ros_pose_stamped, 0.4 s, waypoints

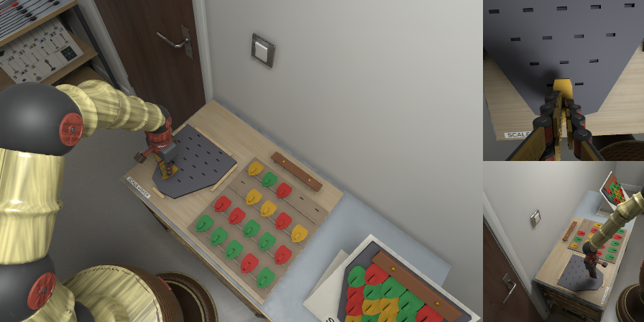R 467 254 89, -12 -2 -99, 1 -100 2, 3. Base. Camera 284 -223 1042, 36 29 -89, 65 -76 2
pose: {position: {x: 0.4668, y: 0.2543, z: 0.0894}, orientation: {x: 0.998, y: 0.002, z: -0.059, w: 0.008}}
gripper: {position: 0.0034}
base: {forward: 0.0000, left: 0.0000, turn_left: 0.000}

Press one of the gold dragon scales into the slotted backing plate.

pose: {position: {x: 0.4536, y: 0.2741, z: 0.0662}, orientation: {x: 0.998, y: 0.002, z: -0.062, w: 0.003}}
gripper: {position: 0.0004}
base: {forward: 0.0000, left: 0.0001, turn_left: 0.000}
